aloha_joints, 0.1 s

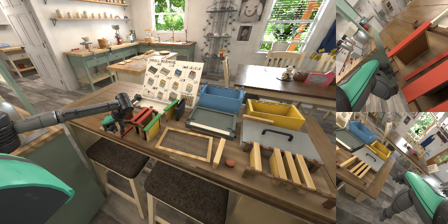R joints 10 81 36 118 86 -100 23, 369 -399 1267, -1 0 -100, 100 0 -1, 96, tips 15 -12 123, 21 106 124, 4 106 125, -13 107 122, -28 104 102. L joints 58 75 -67 103 46 -98 115, 431 482 966, -1 0 -100, -3 -100 0, 27, tips 15 -26 124, 24 -68 125, 6 -68 125, -10 -40 67, -21 -39 60. Torso joints 336. Base. Head 26 32. Camera 99 39 1412, 74 37 -56, 44 -90 -2
[1.012, 1.313, -1.162, 1.794, 0.808, -1.718, 2.002, 0.28, 0.015, -0.026, 0.124, 0.024, -0.068, 0.125, 0.006, -0.068, 0.125, -0.010, -0.040, 0.067, -0.021, -0.039, 0.060, 0.183, 1.420, 0.626, 2.057, 1.509, -1.743, 0.398, 1.00, 0.015, -0.012, 0.123, 0.021, 0.106, 0.124, 0.004, 0.106, 0.125, -0.013, 0.107, 0.122, -0.028, 0.104, 0.102, 0.336, 0.000, 0.000, 0.000, 0.452, 0.558]

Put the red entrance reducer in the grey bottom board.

[1.063, 1.287, -1.234, 1.750, 0.815, -1.682, 2.012, 0.29, 0.015, -0.026, 0.124, 0.024, -0.068, 0.126, 0.006, -0.068, 0.125, -0.010, -0.040, 0.066, -0.021, -0.039, 0.060, 0.186, 1.426, 0.626, 2.054, 1.514, -1.743, 0.399, 1.00, 0.015, -0.012, 0.123, 0.021, 0.106, 0.124, 0.004, 0.106, 0.125, -0.013, 0.107, 0.122, -0.028, 0.104, 0.102, 0.334, 0.000, 0.000, -0.001, 0.451, 0.558]
